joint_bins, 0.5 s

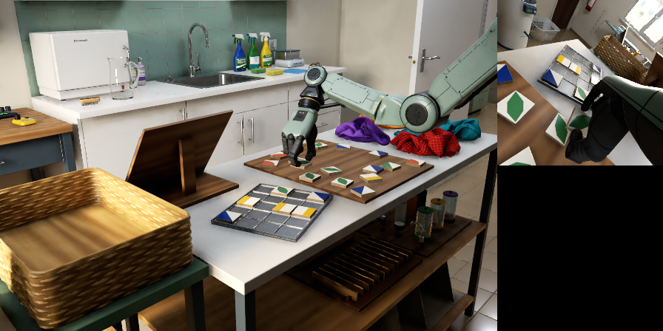R joints -14 35 70 38 -107 -88, 600 254 57, 0 0 -100, -39 92 0, 25, tips 22 25 130, 23 85 131, 8 53 77, -14 50 69. Torso joints 673. Base. Camera -402 1029 488, 82 -48 -32, -51 -86 -2

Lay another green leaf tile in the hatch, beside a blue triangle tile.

89 121 141 128 141 154 23 128 128 128 128 128 128 128 129 127 128 129 127 128 128 128 128
